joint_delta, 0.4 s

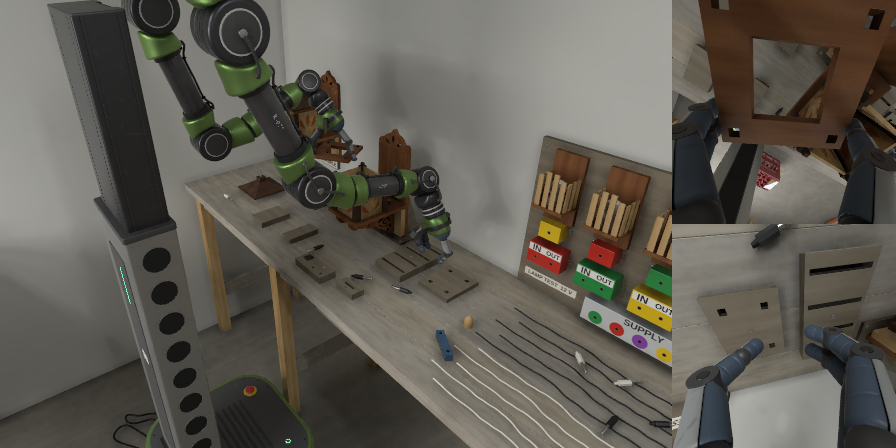R joints 6 17 65 -29 -72 -85, 599 -295 904, 18 19 -97, -1 98 19, 45, tips 0 -32 145, 12 31 146, -12 31 147. L joints -5 10 106 31 -88 133, 546 124 1091, 1 0 -100, 52 -85 1, 126, tips 0 77 144, 12 -71 145, -12 -71 145. Torso joints 824. Base. Camera -338 -1136 1711, 50 71 -50, 81 -59 -3

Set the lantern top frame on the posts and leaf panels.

R500500499500500500499t500500500i500500500m500500500 L370547461565417391491t500460508i500531505m500533505 B500500500
